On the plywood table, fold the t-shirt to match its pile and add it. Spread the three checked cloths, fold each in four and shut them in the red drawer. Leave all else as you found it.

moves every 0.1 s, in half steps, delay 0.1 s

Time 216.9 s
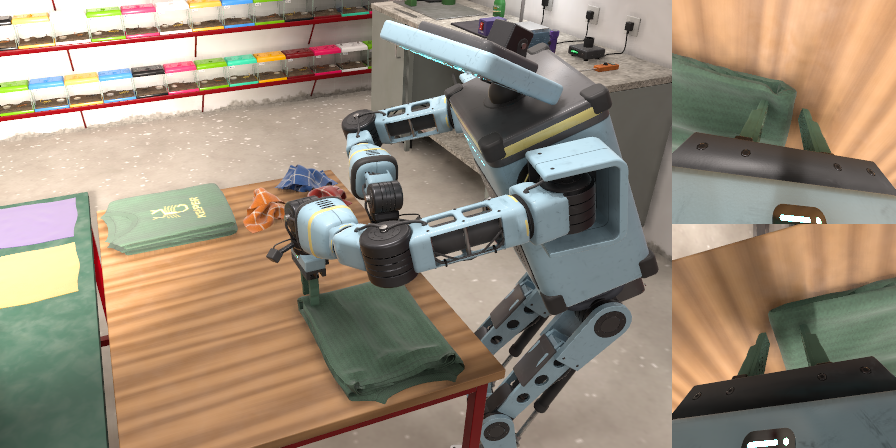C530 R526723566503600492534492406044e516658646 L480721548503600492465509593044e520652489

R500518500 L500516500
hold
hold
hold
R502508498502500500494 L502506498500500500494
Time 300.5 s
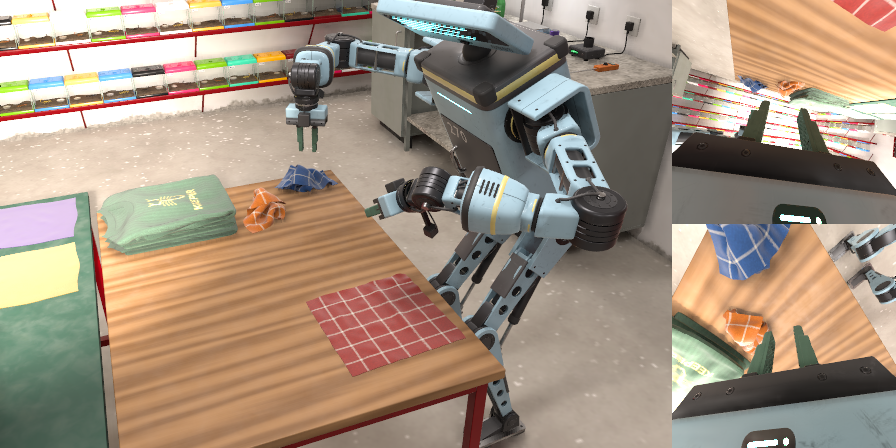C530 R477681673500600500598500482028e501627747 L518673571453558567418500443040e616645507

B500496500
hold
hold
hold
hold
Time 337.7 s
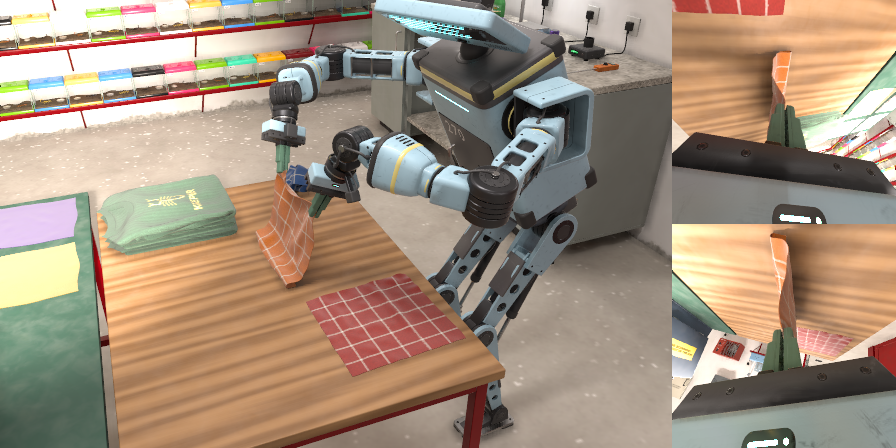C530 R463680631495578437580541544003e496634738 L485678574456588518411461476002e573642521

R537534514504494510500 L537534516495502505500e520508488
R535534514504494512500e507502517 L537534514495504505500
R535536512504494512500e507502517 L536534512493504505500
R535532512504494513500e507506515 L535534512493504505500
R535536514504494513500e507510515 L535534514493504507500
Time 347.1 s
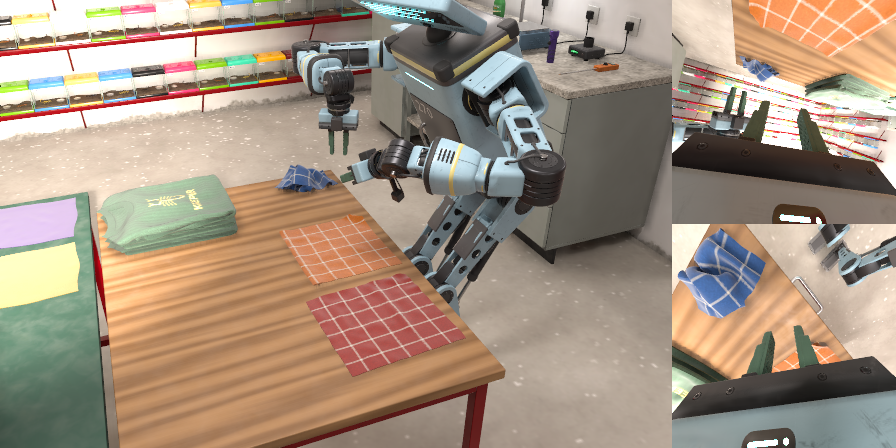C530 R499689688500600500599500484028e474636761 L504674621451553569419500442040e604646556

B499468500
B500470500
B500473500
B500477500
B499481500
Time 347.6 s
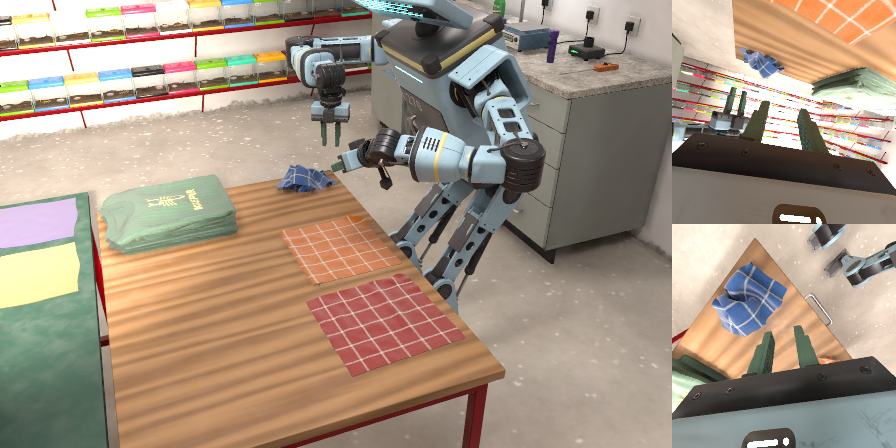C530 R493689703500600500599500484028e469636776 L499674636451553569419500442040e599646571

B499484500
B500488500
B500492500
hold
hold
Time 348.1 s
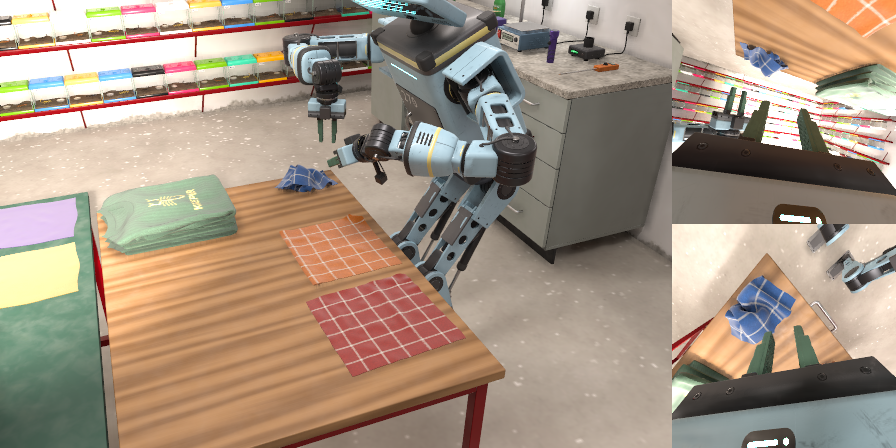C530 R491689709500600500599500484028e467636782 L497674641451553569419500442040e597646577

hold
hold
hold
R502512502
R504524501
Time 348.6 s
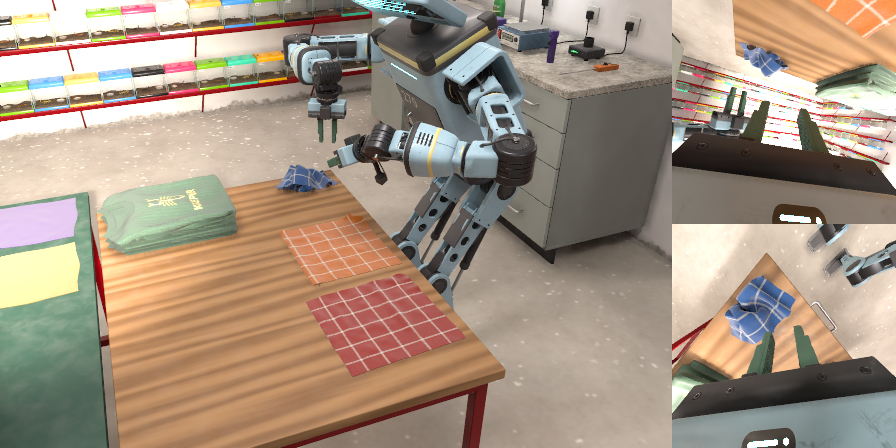C530 R492690708500600500599500484028e467636781 L497674641451553569419500442040e597646576

R506540501500498500500
R507550503
R509556503
R509556503500498500500
R509556503
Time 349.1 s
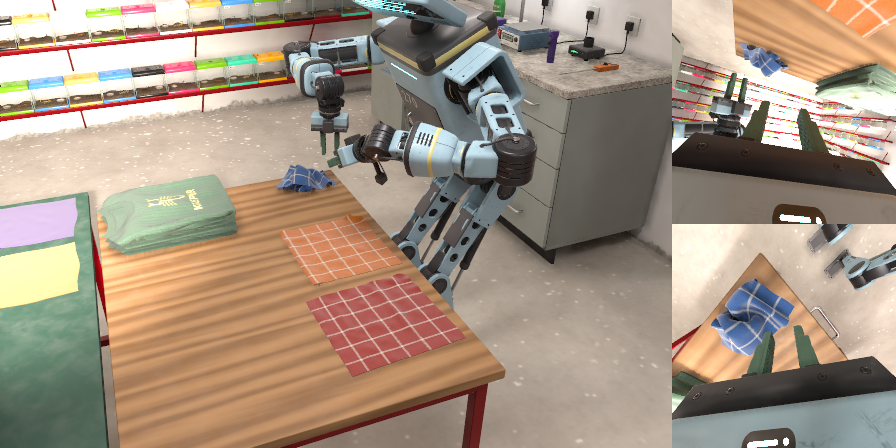C530 R494703709500600500599500485028e468644781 L497674641451553569419500442040e597646576

R509556503
R509556503
R507554503500498500500e504524499
R507544503
R504530501
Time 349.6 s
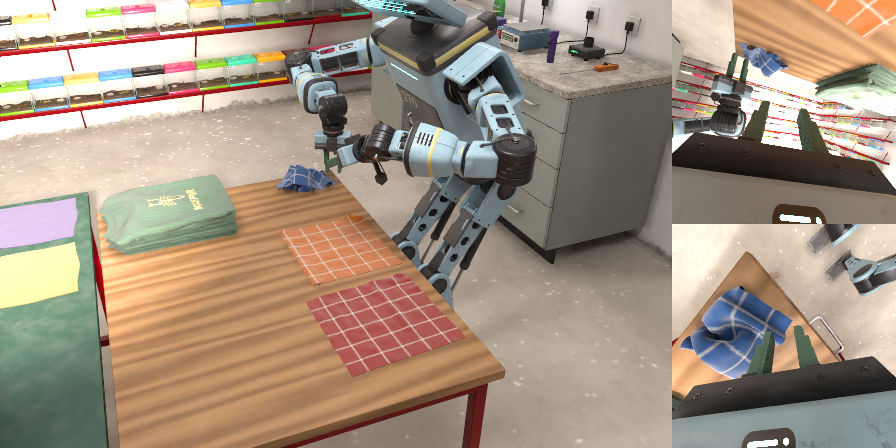C530 R496717710500600500599500486028e469651781 L497674641451553569419500442040e597646576

R502514500
R500504500
hold
hold
R500508500
R500518500
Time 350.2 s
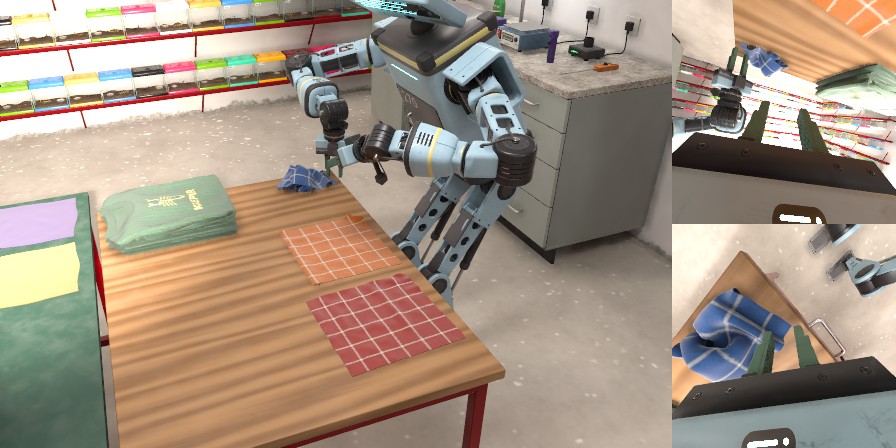C530 R496720710500600500599500486028e469653781 L497674641451553569419500442040e597646576

R500522502
R500522502
R500522502
R500520500
R500512500
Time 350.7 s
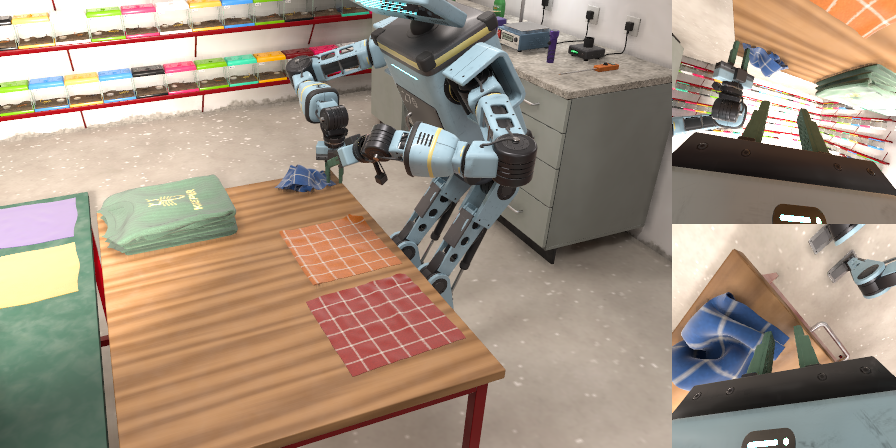C530 R496726710500600500599500487028e470656781 L497674641451553569419500442040e597646576

hold
hold
R498506500500500498493
R496506501500500498488
R494506501
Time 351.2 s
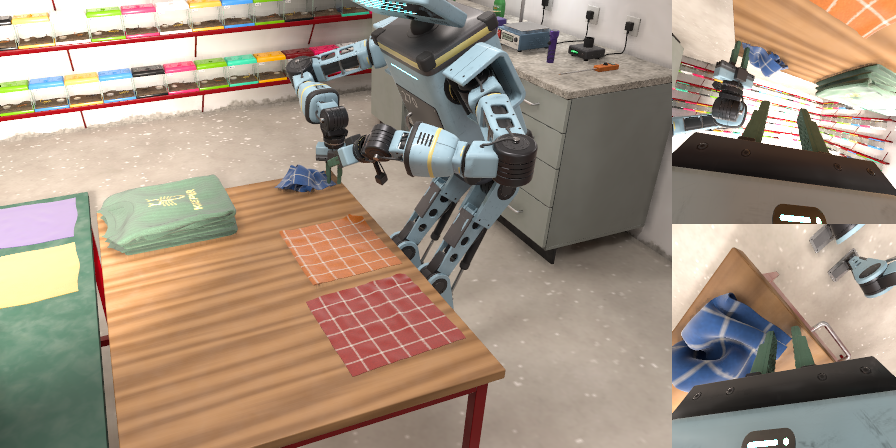C530 R496726710499600500599501486016e470656782 L497674641451553569419500442040e597646576

R496506503500500498492
R494506503
R496506503502498500497
R494506503502500500500
R496506501
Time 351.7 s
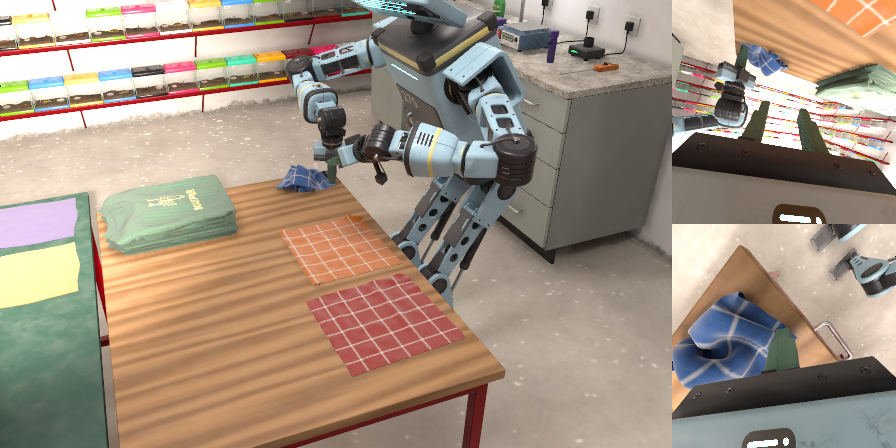C530 R494726710499600500599501487000e470656782 L497674641451553569419500442040e597646576

R496506501
R494506503
hold
hold
hold
R500496500500500500508
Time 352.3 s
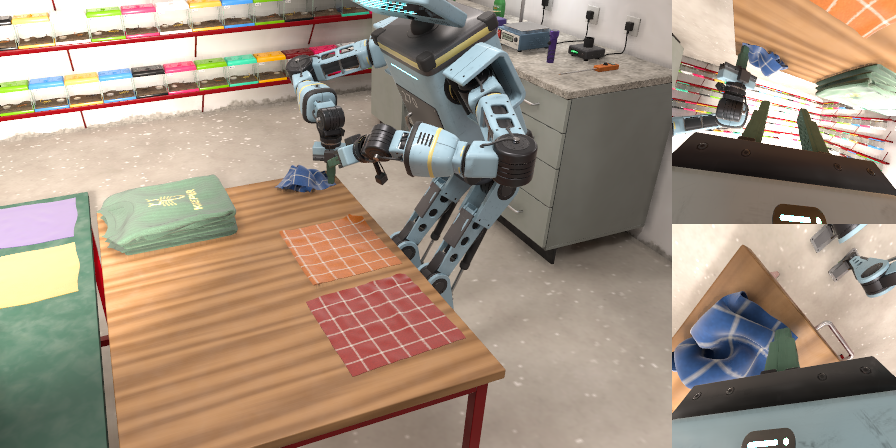C530 R494726711500600500599500487000e470656783 L498674641451553569419500442040e597646576

R500486500500500500514
R502482500501500504500
R506482499501500508513
R514486498502500514500
R516490497503500516500
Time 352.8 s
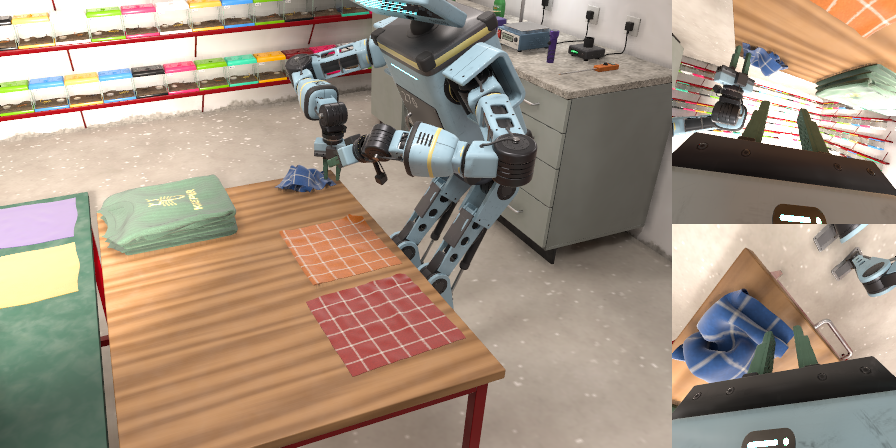C530 R495722710494600500599506487027e470654781 L497674641451553569419500442040e597646576

R512494498502500510500e499492480
R504498499
hold
hold
R502502500500494500497
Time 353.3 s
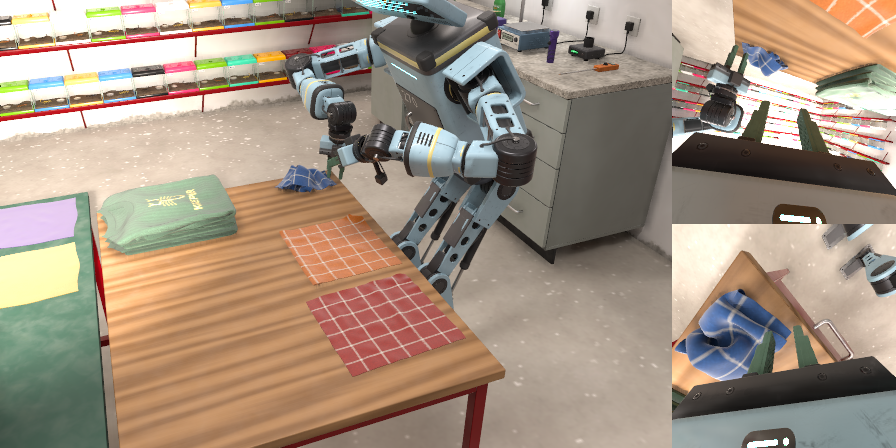C530 R497721710490599501599511487027e469653778 L497674641451553569419500442040e597646576

R502504500500486500492
R504506499500478500500
R504508499500474500494
R504510499500472500500
R502512500500472500500
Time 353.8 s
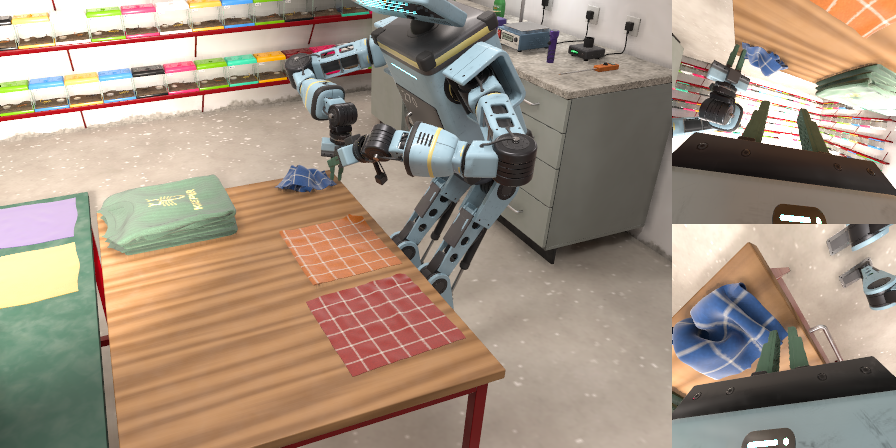C530 R498723710490599499599510507013e469653778 L497674641451553569419500442040e597646576

R500514500500482500500
R500514500
R500514500
R500510500
R500506500
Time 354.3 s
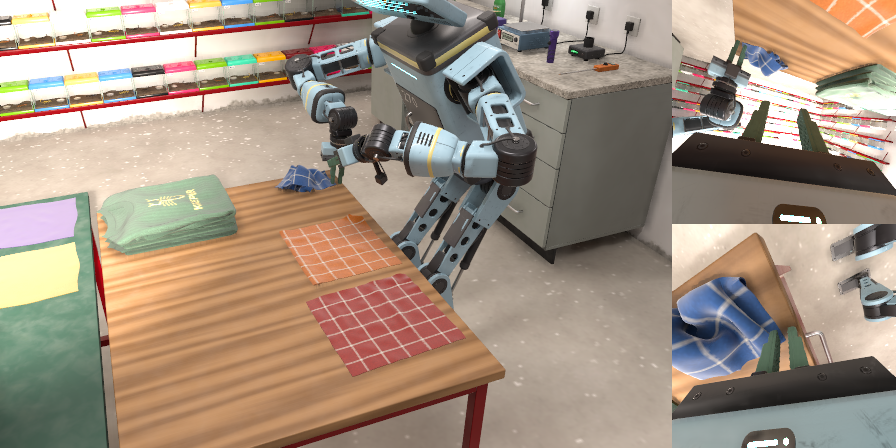C530 R498726710490599498598510515013e470654779 L497674641451553569419500442040e597646576

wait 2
R498506500500500500504
R496506499500500500508
R496506499
R498508500500500500504
R496508499
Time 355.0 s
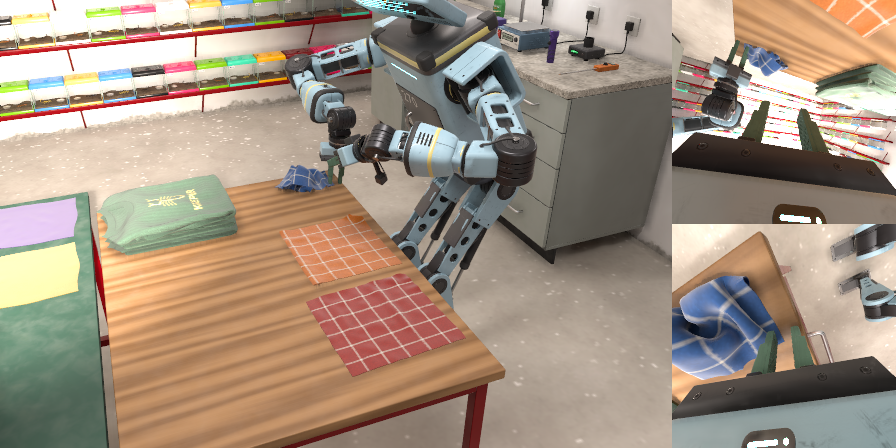C530 R496726710490599498598510515024e469654779 L497674641451553569419500442040e597646576

R496508501500502500504
R494508499
hold
R496508499
hold
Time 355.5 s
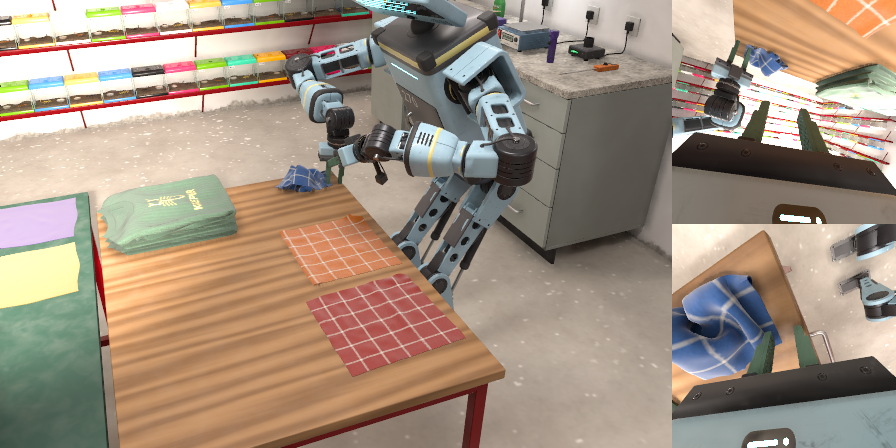C530 R496726710490600499598510515028e469654779 L498674641451553569419500442040e597646576

hold
R498506500499500496500
R498506498500500490500
R498504500502500488500
R498502500502500489500
R500502500501502494500
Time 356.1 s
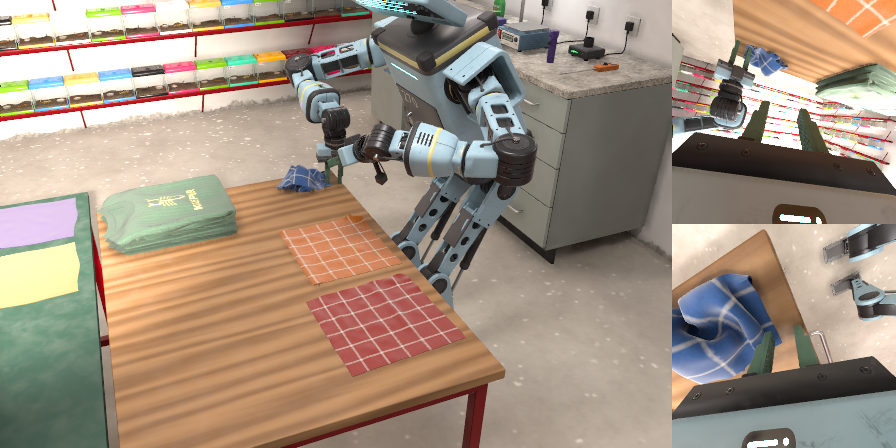C530 R495726710498600500599502515028e470654780 L497674641451553569419500442040e597646576

hold
hold
R506504501e499496496
R513504504
R519504503
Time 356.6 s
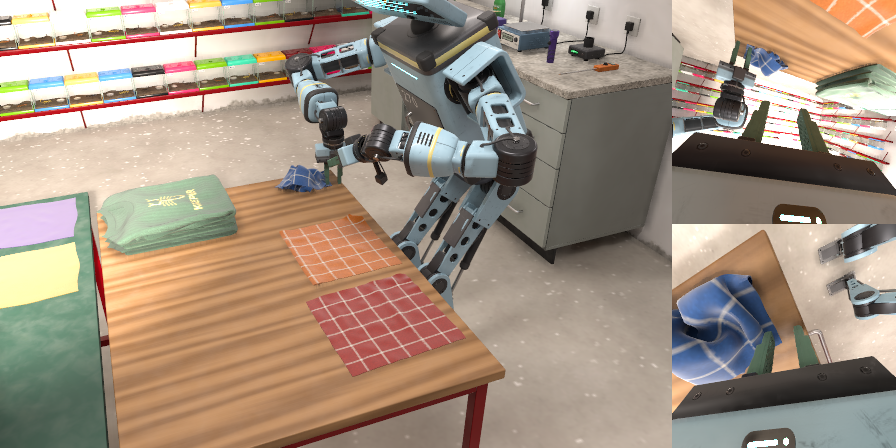C530 R496726710499600500599501514028e469653780 L497674641451553569419500442040e597646576

R519504503502500498497
R517504503
R517504503
R512504502
hold
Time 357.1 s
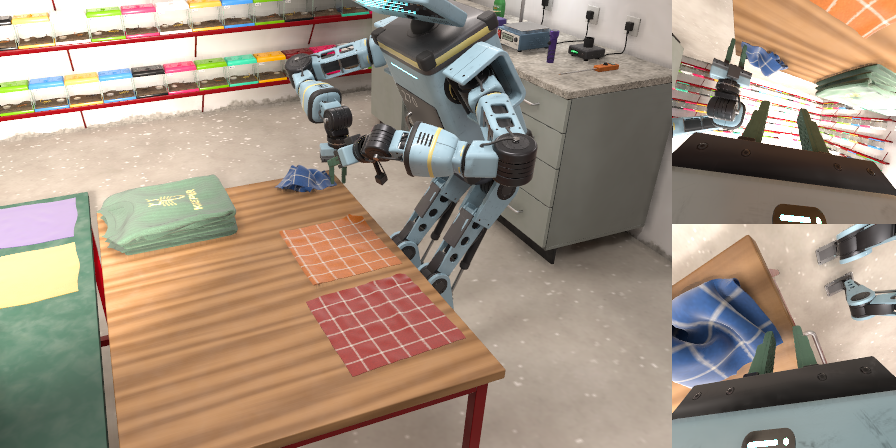C530 R500726710500600500599500514025e470654779 L497674641451553569419500442040e597646576

hold
R502498502
R502494502
R500492500500500500500
R496492501498500502500
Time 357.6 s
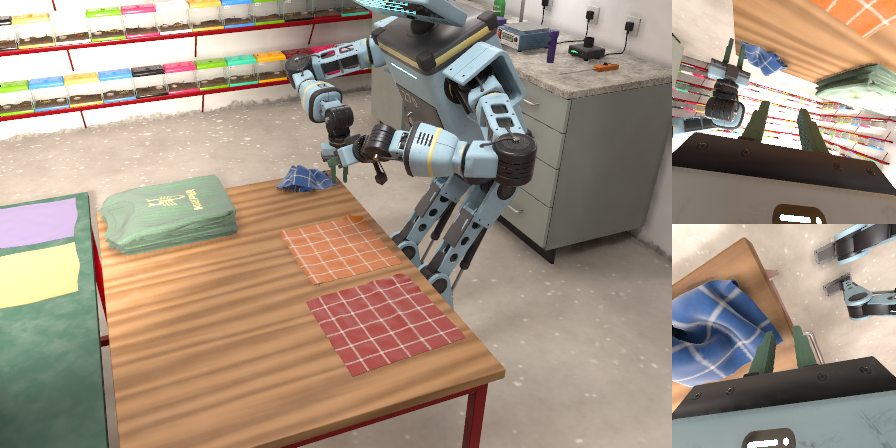C530 R500724710500600500599500514025e469653779 L497674641451553569419500442040e597646576

R488494500499500504500
R483496497499500506500
R487498496
hold
hold
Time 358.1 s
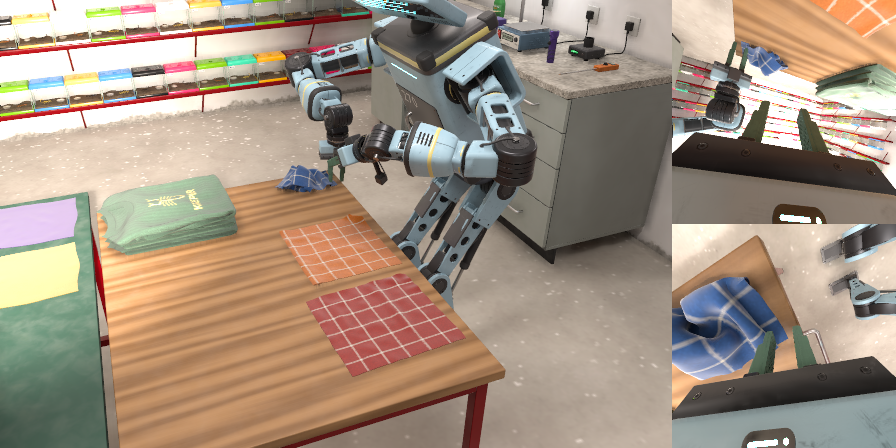C530 R498724710497600499599504514025e469652780 L497674641451553569419500442040e597646576

hold
R497502496500496502500
R493504493501494504500
R495506493501496504500
R497508496498496502500
R500512498
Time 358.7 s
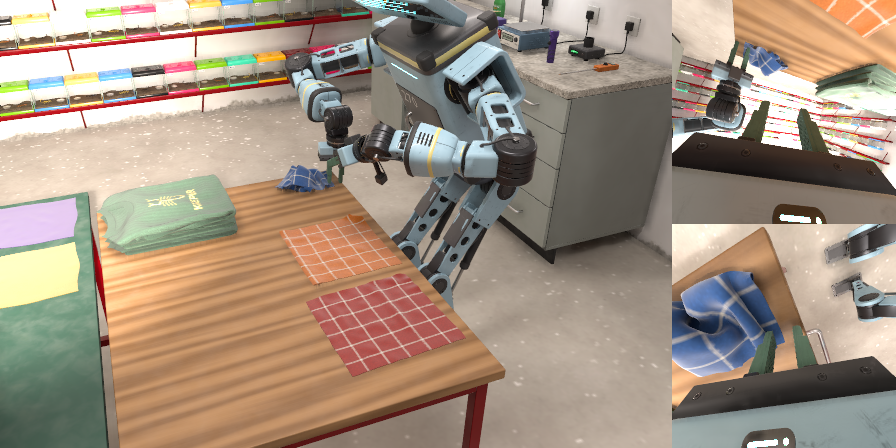C530 R497725709494600499598506518025e469653778 L497674641451553569419500442040e597646576

R500512500500500500500
R500508500
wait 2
R498506500500500500495
R498506500500500502491
R496506499
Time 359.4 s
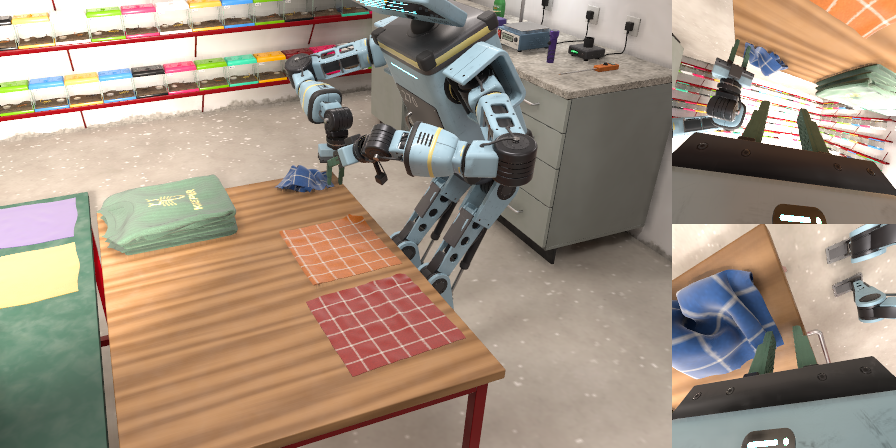C530 R496726709494600499598506518019e469653778 L497674641451553569419500442040e597646576

R496506501500500500496
R494506499
R494506501500500500497
R494506501
R496506501500500500497
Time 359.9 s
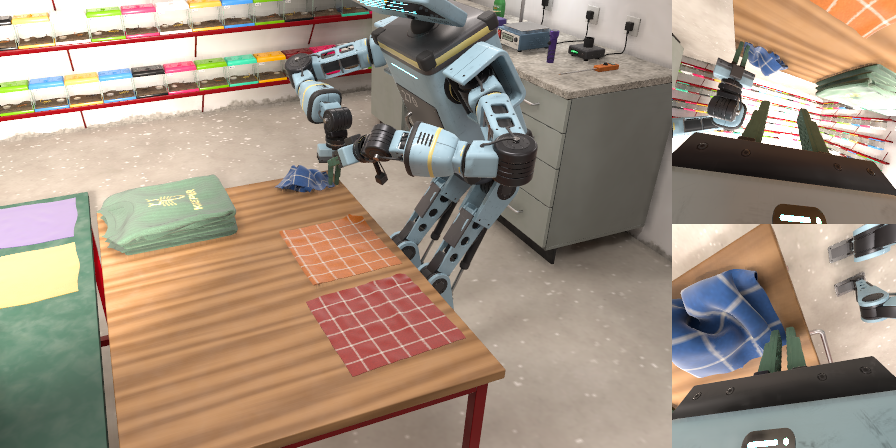C530 R495726708493600498598507518008e469653778 L497674641451553569419500442040e597646576

R494506501
R496506501
R494506501500502502500
R494506499
hold
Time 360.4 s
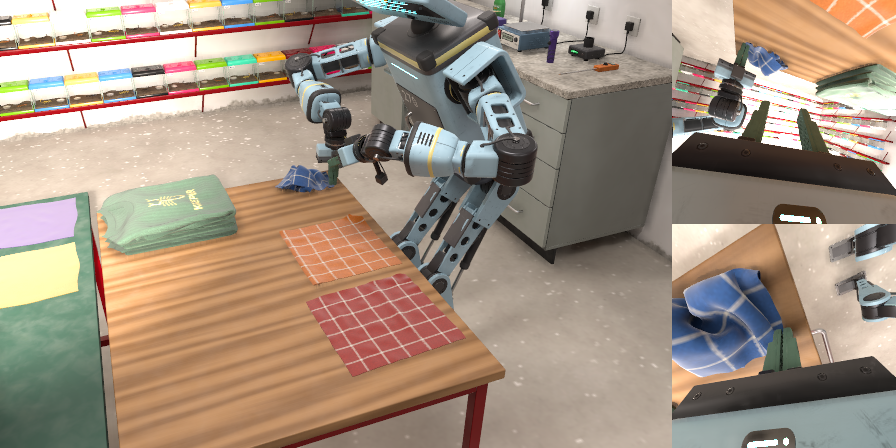C530 R494726708492600498598508518001e469653778 L498674641451553569419500442040e597646576

R496506501502500500500
hold
hold
R498500502
R496490501
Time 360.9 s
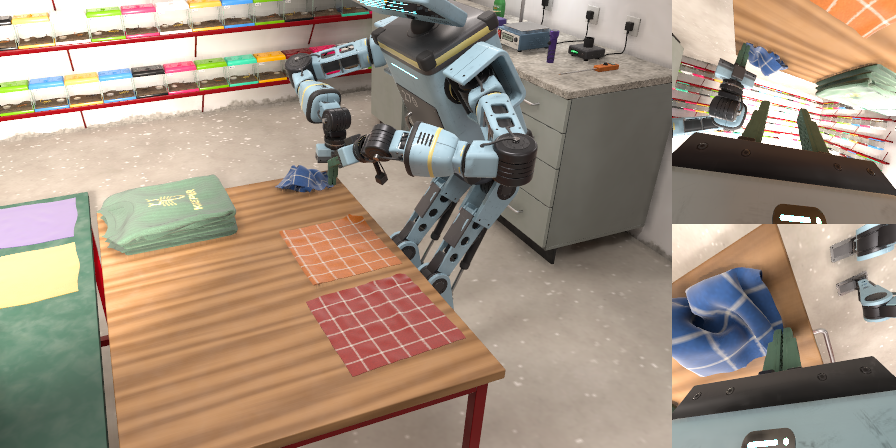C530 R494726708492600498598508518001e469653778 L498674641451553569419500442040e597646576

R494476499
R496464499500500500495
R496460499498498500500e492470503
R492460499498498502500
R488458498497498505500
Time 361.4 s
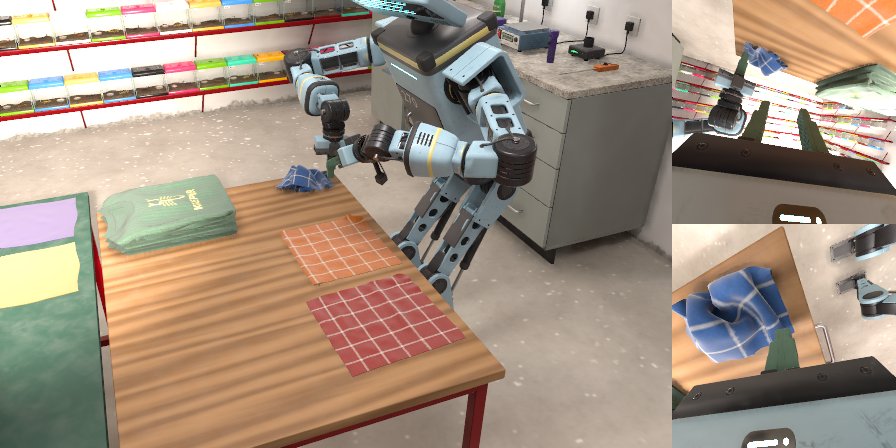C530 R492717708491600498598509519000e468647779 L497674641451553569419500442040e597646576

R487458496493496505500
R487458496493494505500
R485460494493496505500
R483460495493496505500
R481460495493494505500
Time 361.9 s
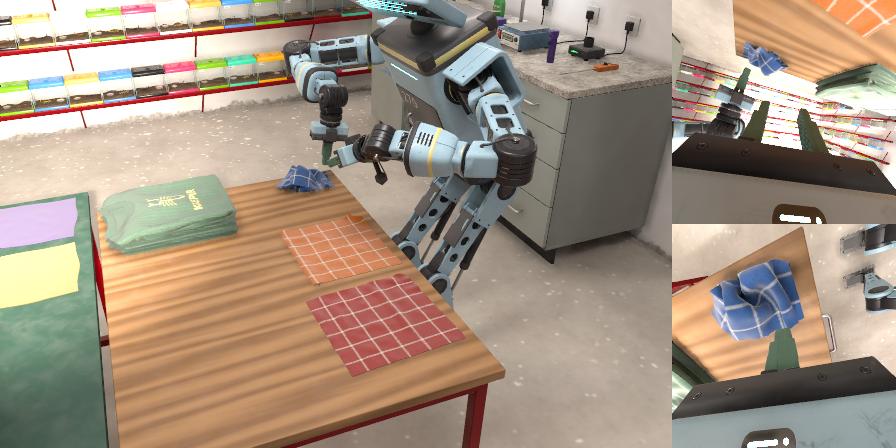C530 R489706707487599491597515521000e467642782 L497674641451553569419500442040e597646576

R481460495493496507500
R481460493493496507500
R481460493493496505500
R481460493493494505500
R481460493493494507500e502472510
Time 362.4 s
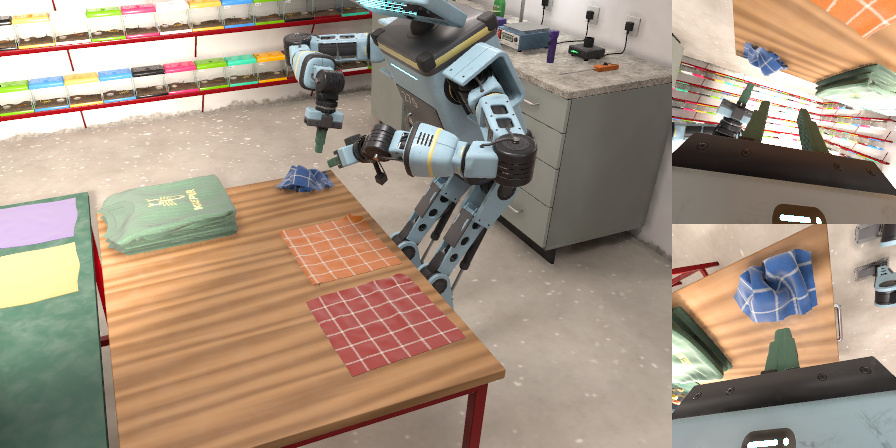C530 R483694705482597483594522525000e467635787 L497674641451553569419500442040e597646576

R480460491495496507500
R480462491495496507500 L498500498502500500500
R478462491495496509500 L498502500504500501500
R478462489493496509500 L498500500
R478462489493496509500 L498500500502500502503
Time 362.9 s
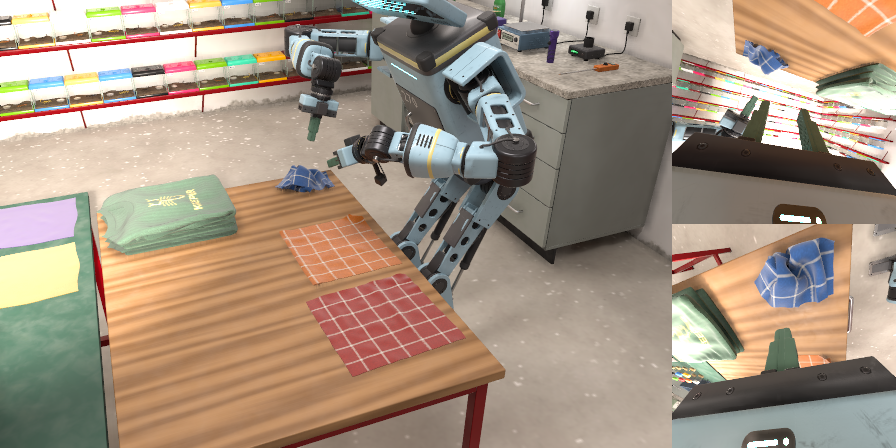C530 R477684702475594477591531527000e468629788 L497674641450551570419500442040e597647577

R478462488493496509500 L496500501502500502500
R478462488495496509500 L496502503502500502500
R478462488495496509500 L496502501503500504500
R478462488493496509500 L494502501503500504500
R478462488493498509500 L494500501502500502500
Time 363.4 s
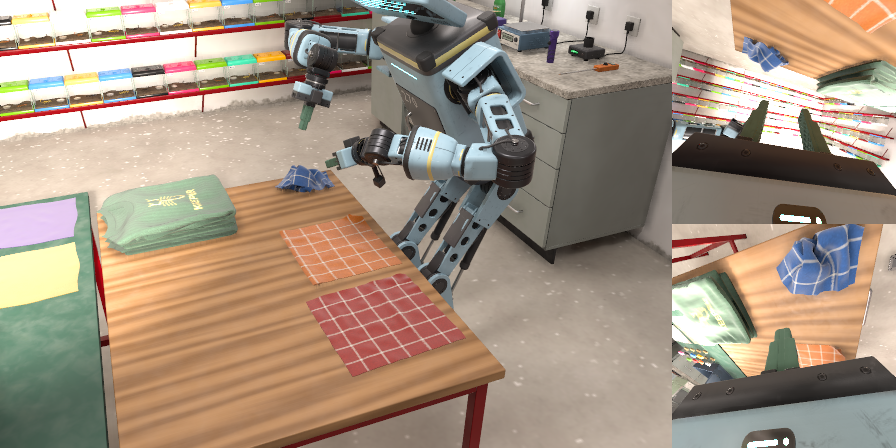C530 R471673699468590471587540529000e468625789 L496674641449548571418500442043e597648577

R478462488496496511500 L496500503504500501500
R477462486496496511500e502478500 L496502503
R480462487493496509500e503480506 L494502501502500502500
R482460487493496509500e503480506 L494502501503500504500
R480460489493496509500 L494502503
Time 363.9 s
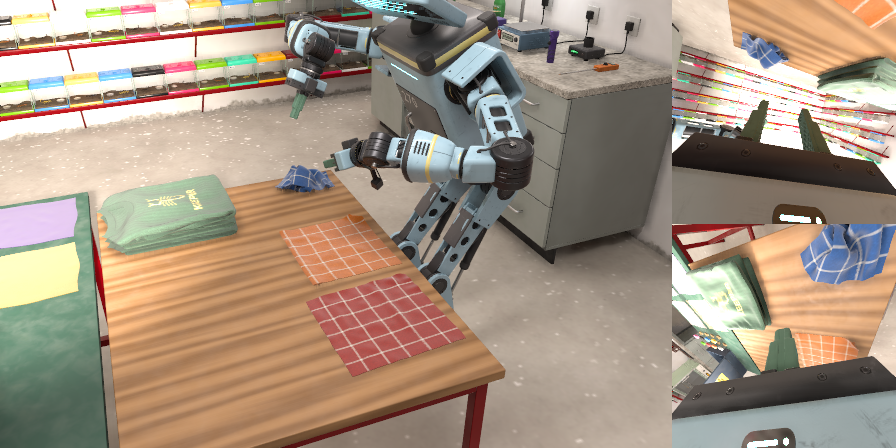C530 R465663696461585465582549529000e469620790 L495675642448545573418500442043e596649577

R482460489495496509500 L494502503504500501500
R482460489495498509500 L494500501504500501503
R482460487493498507500 L494500501505500503500
R482458487493498507500 L494500503505500503500
R482458489495498509500 L492502503505500503500
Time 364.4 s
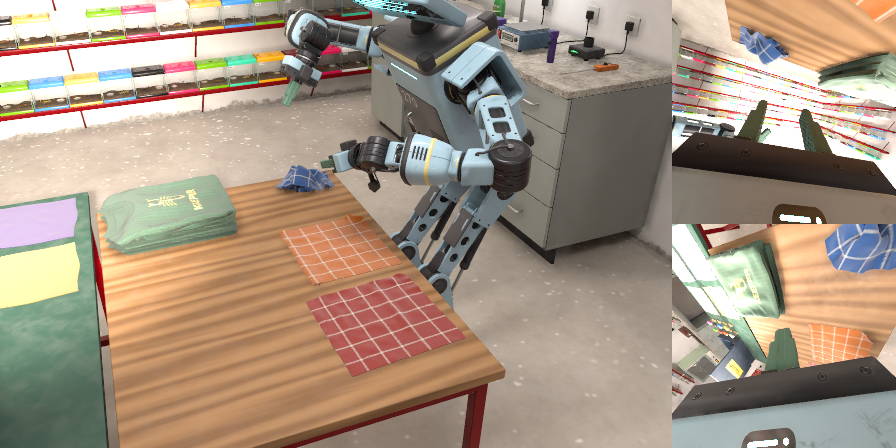C530 R460651692456580460577557529000e469616790 L493675643448541574418500442046e595651577

R484458487495498509500 L492502501505500503500
R484458487493498509500 L492502501505500503500
R486458490493498507500 L492500501505500503500
R488458492495498507500 L492500503505500503503
R491456493495500507500 L492500503505500503500
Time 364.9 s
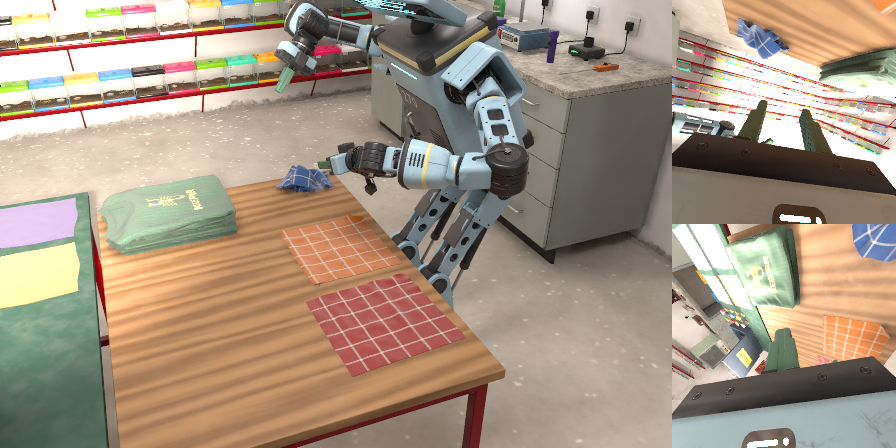C530 R456641690451575455572563527000e470613789 L491675643447537576418500442046e594653578

R495456495495500507500e506478499 L492502503505500503500
R497458496497500507500e507476503 L492502501505500503500
R497458496 L492502503505500503500
R498458498498500502500 L494502503505500503500
R500456498 L494502503505500503500
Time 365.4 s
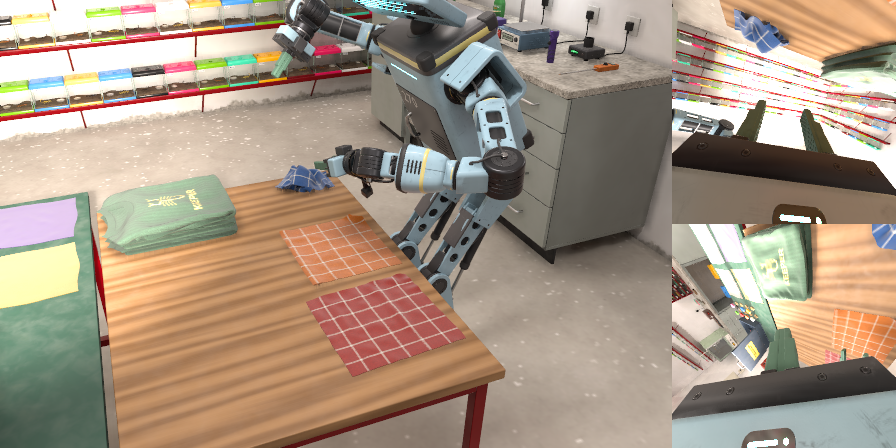C530 R455628688447571453569568525000e472607788 L489675644445531578418500442049e592656579

R500456498498500502500 L492502503505500503500
R500456498499500504500 L492502503505498503500
R500456500 L492504501505498503500
R500458500500500502500 L494502503505500503500
R500462500500500502500 L494502503503500504500
